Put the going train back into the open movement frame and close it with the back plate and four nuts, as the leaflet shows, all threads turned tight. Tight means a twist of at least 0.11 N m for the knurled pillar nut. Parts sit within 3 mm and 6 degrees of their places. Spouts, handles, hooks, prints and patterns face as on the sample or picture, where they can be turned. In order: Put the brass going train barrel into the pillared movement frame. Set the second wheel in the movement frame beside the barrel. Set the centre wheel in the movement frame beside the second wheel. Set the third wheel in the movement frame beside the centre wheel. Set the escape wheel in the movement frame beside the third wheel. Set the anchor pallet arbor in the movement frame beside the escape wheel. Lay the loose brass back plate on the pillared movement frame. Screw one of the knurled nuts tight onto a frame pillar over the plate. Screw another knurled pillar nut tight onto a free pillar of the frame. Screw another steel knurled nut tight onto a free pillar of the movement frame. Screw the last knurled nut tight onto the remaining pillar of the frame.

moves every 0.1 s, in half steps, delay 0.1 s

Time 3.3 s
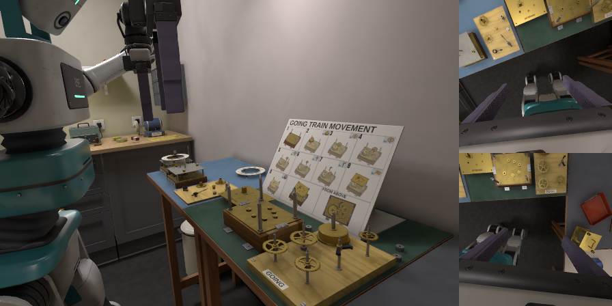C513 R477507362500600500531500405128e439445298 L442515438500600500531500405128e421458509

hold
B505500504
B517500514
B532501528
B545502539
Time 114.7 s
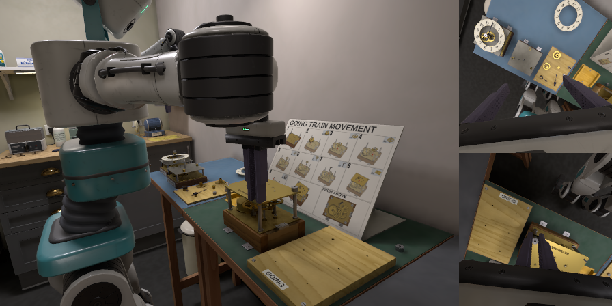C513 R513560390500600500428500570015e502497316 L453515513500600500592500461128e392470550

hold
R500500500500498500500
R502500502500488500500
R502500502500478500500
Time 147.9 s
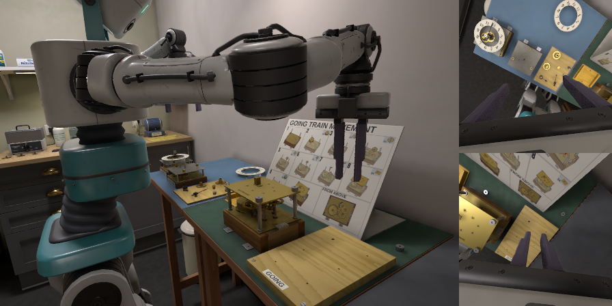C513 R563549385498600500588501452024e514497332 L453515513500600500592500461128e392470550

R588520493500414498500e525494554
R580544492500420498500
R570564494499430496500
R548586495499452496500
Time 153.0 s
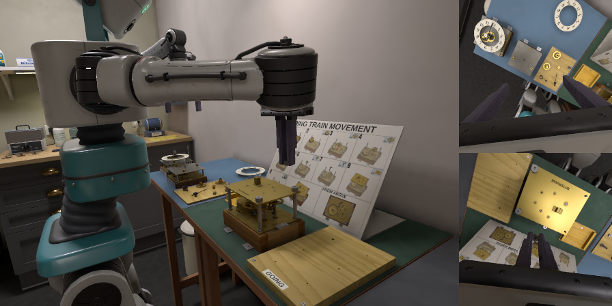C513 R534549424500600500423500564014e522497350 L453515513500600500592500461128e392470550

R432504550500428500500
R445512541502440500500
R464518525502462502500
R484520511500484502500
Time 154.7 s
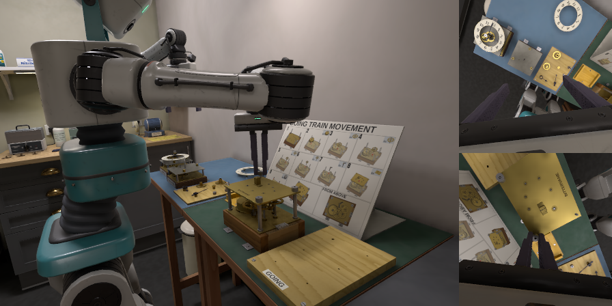C513 R519559435500600500401500514014e524503361 L453515513500600500592500461128e392470550

hold
hold
R500502500500546500500e500496500
R500502500500592500500
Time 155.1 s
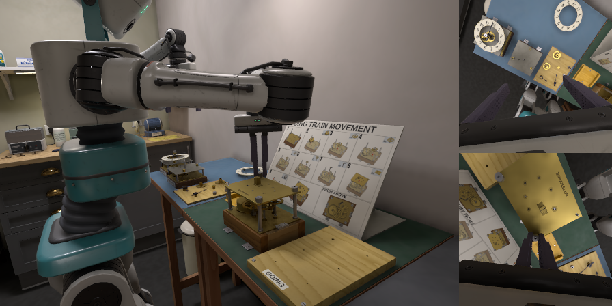C513 R519560435500600500401500514014e524503361 L453515513500600500592500461128e392470550

R500502500500608500500
R500502500500608500500
R500502500500606500500
R500502500500606500500
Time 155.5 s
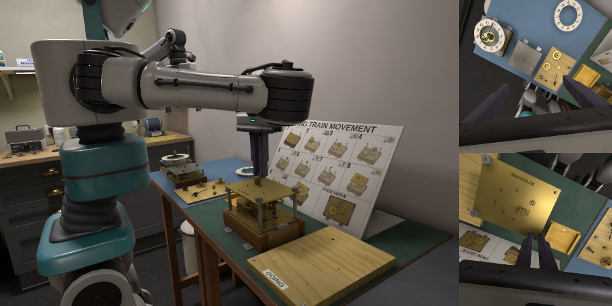C513 R519560435500600500446500584014e524504361 L453515513500600500592500461128e392470550

R500502500500608500500e500502500
R500502500500608500500
R500502500500608500500
R500502500500608500500
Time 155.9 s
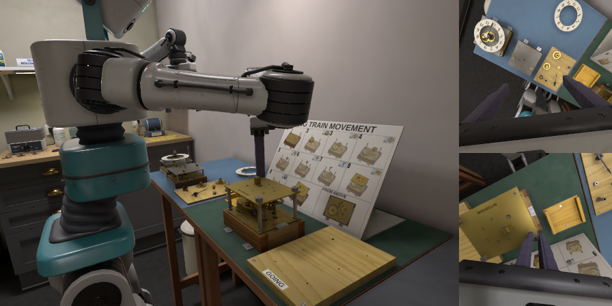C513 R519560435500600500515500599014e523505361 L453515513500600500592500461128e392470550

R500502500500608500500
R500502500500606500500
R500502500500606500500e500502500
R500502500500608500500
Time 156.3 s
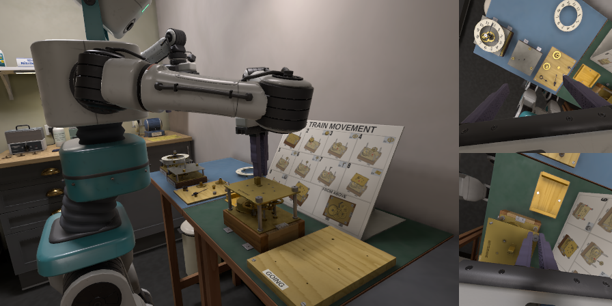C513 R519560435500600500583500556014e523507362 L453515513500600500592500461128e392470550

R500502500500608500500
R500502500500608500500
R500502500500608500500
R500502500500608500500
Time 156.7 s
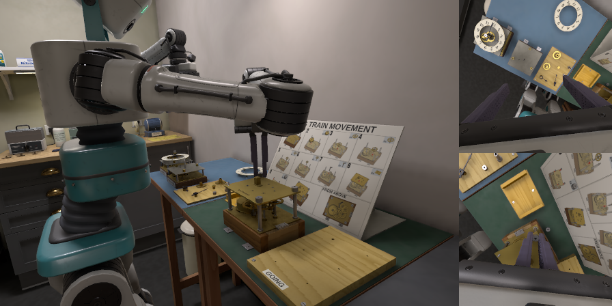C513 R519560435500600500594500467014e523509362 L453515513500600500592500461128e392470550

R500502500500606500500e502490498
R500502500500606500500e503480495
R500502500500608500500
R500502500500608500500
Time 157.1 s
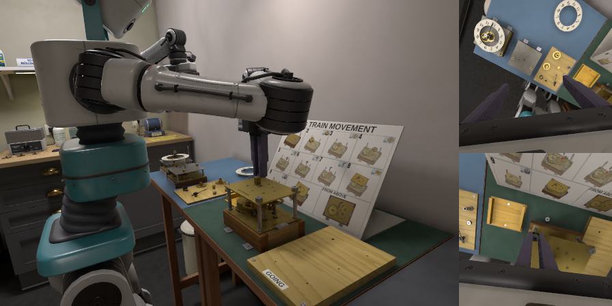C513 R519560435500600500550500413014e523507362 L453515513500600500592500461128e392470550

R500502500500608500500
R502502500500608500500e500502500
R502502500500608500500
R502502500500608500510
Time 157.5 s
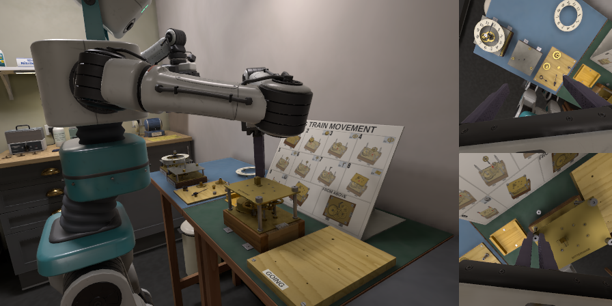C513 R519560435500600500469500405014e523508362 L453515513500600500592500461128e392470550

R500502500500606500509
R500502500500600500500
R500502500500562500500
hold
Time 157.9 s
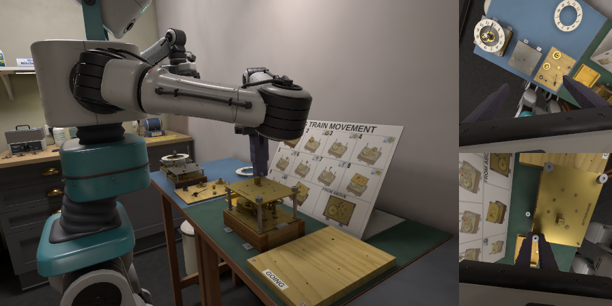C513 R519560435500600500408500461023e522510362 L453515513500600500592500461128e392470550

R500500500500502500500
hold
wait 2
R500500500500454500500
R500498500500408500500
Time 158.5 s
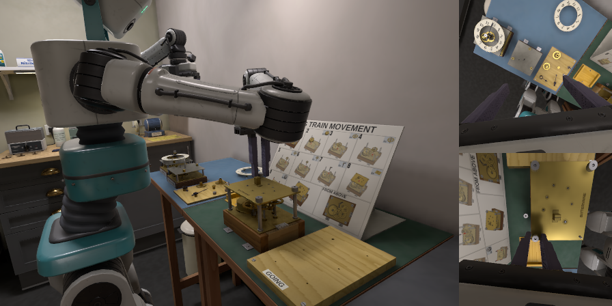C513 R519561435500600500407500464023e522511362 L453515513500600500592500461128e392470550

R502498500500394500500e503486495
R500500500500392500500
R500500500500392500500
R500500500500392500500
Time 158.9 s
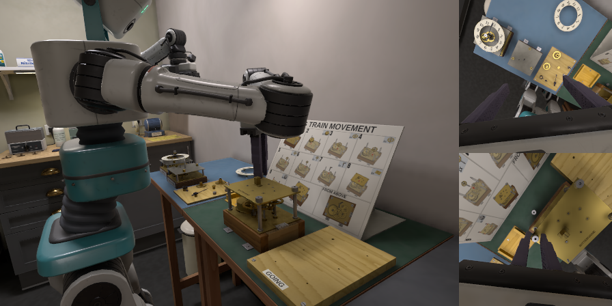C513 R519560435500600500457500410023e523508362 L453515513500600500592500461128e392470550

R500500500500392500500
R500500500500392500500e502488498
R500500500500392500500
R500500500500392500500
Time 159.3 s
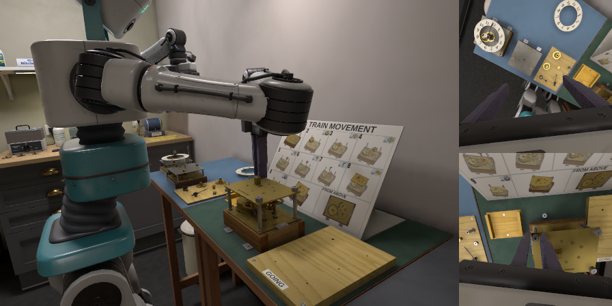C513 R519560435500600500537500407023e523507362 L453515513500600500592500461128e392470550

R500500500500392500500
R500500500500392500500
R500500500500394500500
R500500500500394500500e502488500
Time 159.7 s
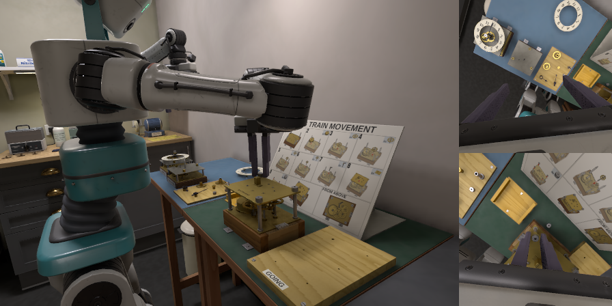C513 R519560435500600500594500465023e523506361 L453515513500600500592500461128e392470550

R500500500500392500500
R500498500500392500500
R500500500500392500500
R500500500500392500500
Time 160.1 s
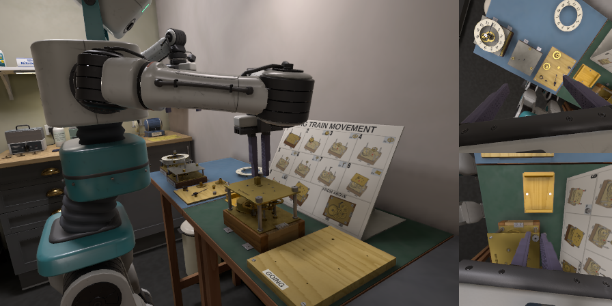C513 R519560435500600500589500545023e524504361 L453515513500600500592500461128e392470550

R500500500500392500500
R500500500500392500500e502490498
R500500500502392500500
R500498500502392500500
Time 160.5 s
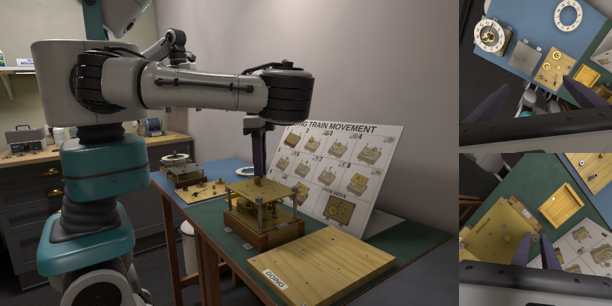C513 R519560435500600500517500599023e524502361 L453515513500600500592500461128e392470550

R500500500500392500500
R500500500500392500500
R500500500500392500500
R500500500500392500477e501490496
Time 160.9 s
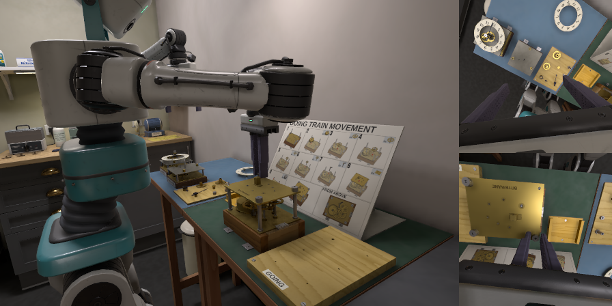C513 R519560435500600500447500585023e524502361 L453515513500600500592500461128e392470550

R500500500500392500500
R500498500500402500500
R500500500500446500500
R500500500500500500500
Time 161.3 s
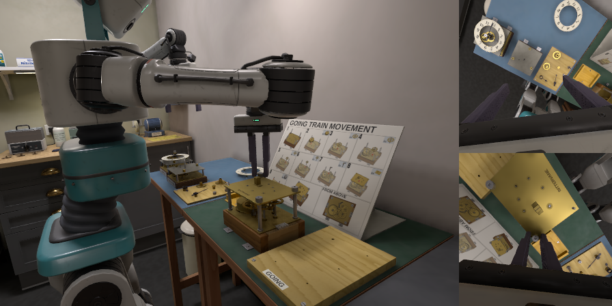C513 R519560435500600500401500517014e524501361 L453515513500600500592500461128e392470550

R500500500500552500500
R500500500500590500500
R500500500500604500500
R500500500500606500500e500500500
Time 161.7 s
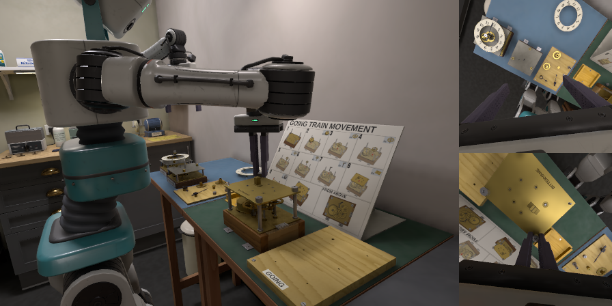C513 R519560435500600500414500551014e524502361 L453515513500600500592500461128e392470550

R500500500500608500500
R500500500500608500500
R500500500500606500500
R500500500500606500500
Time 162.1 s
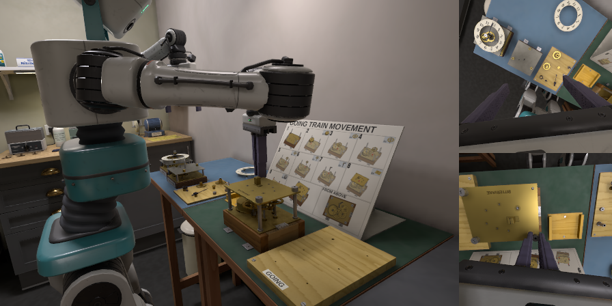C513 R519560435500600500478500598014e524502361 L453515513500600500592500461128e392470550

R500500500500606500500e500500500
R500500500500606500500
R500500500500606500500
R500500500500606500500
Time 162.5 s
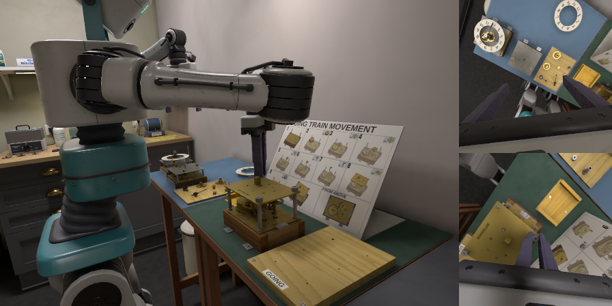C513 R519560435500600500556500583014e524503361 L453515513500600500592500461128e392470550

R500500500500608500500
R500500500500608500500e500500500
R500500500500606500500
R500500500500606500500
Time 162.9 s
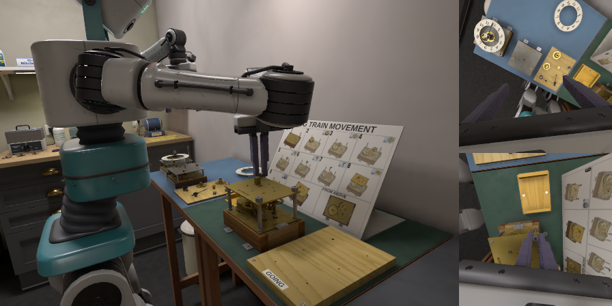C513 R519560435500600500599500515014e523504361 L453515513500600500592500461128e392470550

R500500500500606500500
R500500500500606500500
R500500500500606500500
R500500500500608500500e500502500
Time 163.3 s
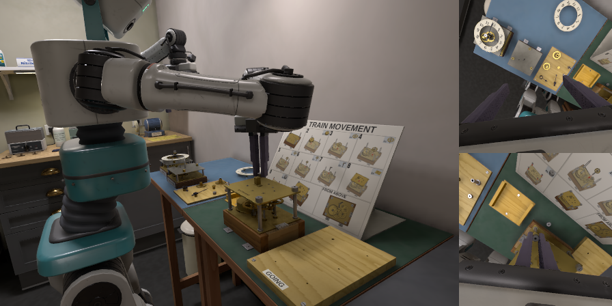C513 R519560435500600500579500439014e523506361 L453515513500600500592500461128e392470550

R500500500500608502500
R500500500500606502500
R500500500500606500500
R500500500500606500500
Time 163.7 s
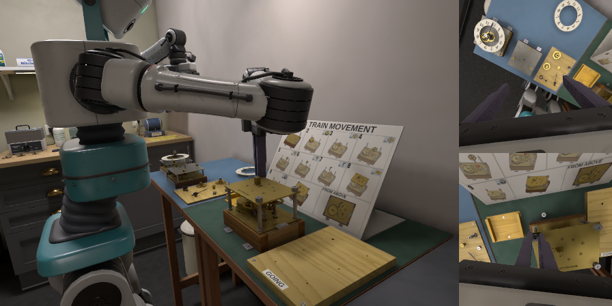C513 R519560435500600500509500400014e523507362 L453515513500600500592500461128e392470550

R500500500500606500500e500502498
R500500500500606500510
R500500500500608500508
R500500500500600500500
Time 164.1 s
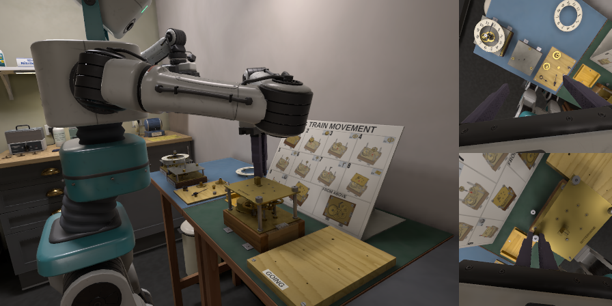C513 R519560435500600500434500425014e523508362 L453515513500600500592500461128e392470550

R500500500500560500500
R500502500500520500500
hold
R500500500500500500500
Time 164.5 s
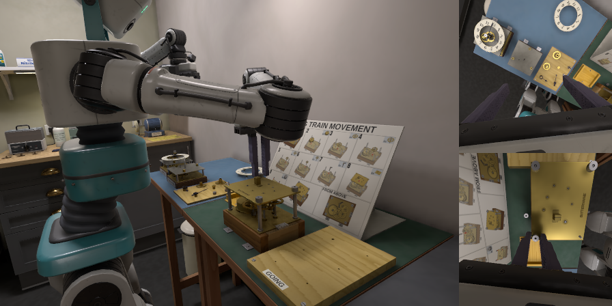C513 R519560435500600500407500464022e523510362 L453515513500600500592500461128e392470550

hold
hold
R500500500500454500500
R500500500500408500500
R500500498500394500500
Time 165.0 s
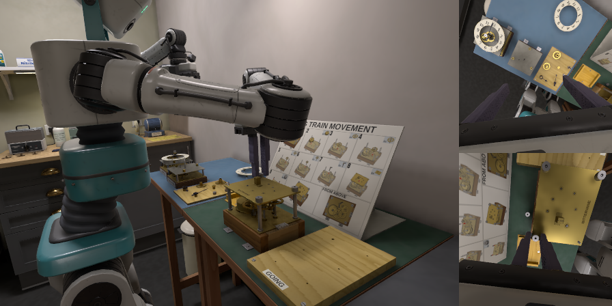C513 R519560435500600500418500443022e523510362 L453515513500600500592500461128e392470550

R500500500500392500500e503484495
R500500500500392500500
R500500500500392500500
R500500500500392500500
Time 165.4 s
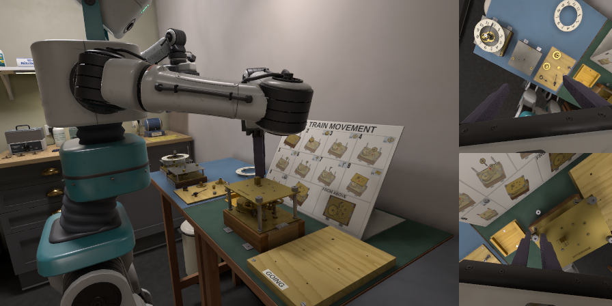C513 R519560435500600500486500401022e523507362 L453515513500600500592500461128e392470550

R500498500500392500500
R500498500500392500500
R500500500500392500500
R500502500500392500500e502490498
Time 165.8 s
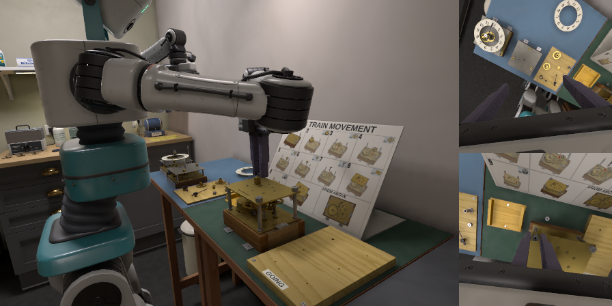C513 R519560435500600500564500423022e523506361 L453515513500600500592500461128e392470550

R500500500500392500500
R500498500500392500500
R500500500500392500500
R500500500500392500500
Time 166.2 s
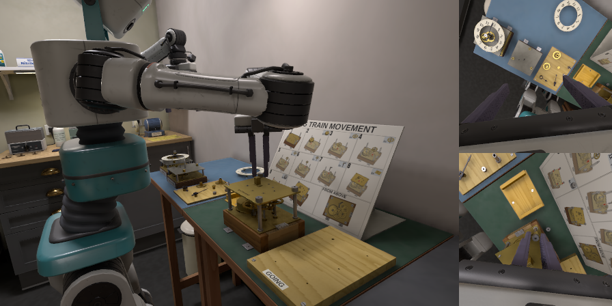C513 R519560435500600500600500495022e523505361 L453515513500600500592500461128e392470550

R500500500500394500500
R500500500500394500500e502488498
R500500500502392500500
R500500500502392500500
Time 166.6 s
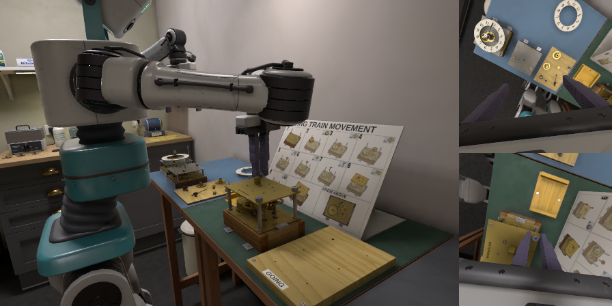C513 R519560435500600500572500570022e524503361 L453515513500600500592500461128e392470550

R500500500500392500500
R500500500500392498500
R500500500500392500500
R500500500500392500500
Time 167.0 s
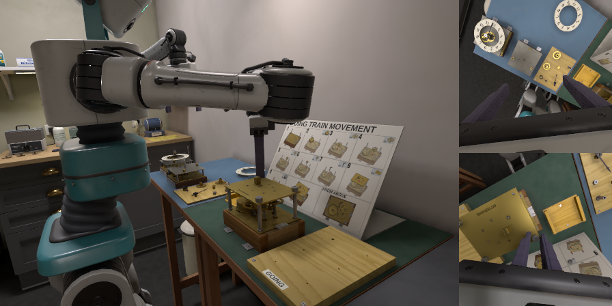C513 R519560435500600500486500599022e524503361 L453515513500600500592500461128e392470550

R500500500500392500500e502490498
R500500500500392500500
R500498500500392500478
R500500500502392500500
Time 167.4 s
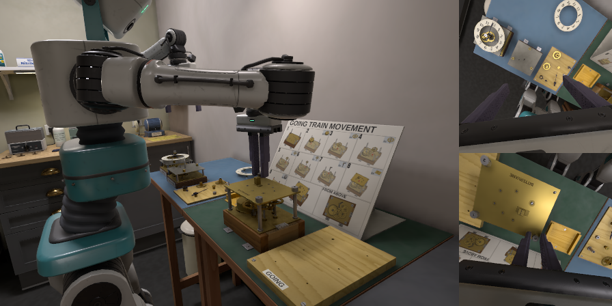C513 R519560435500600500424500565022e524501361 L453515513500600500592500461128e392470550

R500500500500402500500
R500500500500446500500
R500500500500500500500
R500500500500552500500
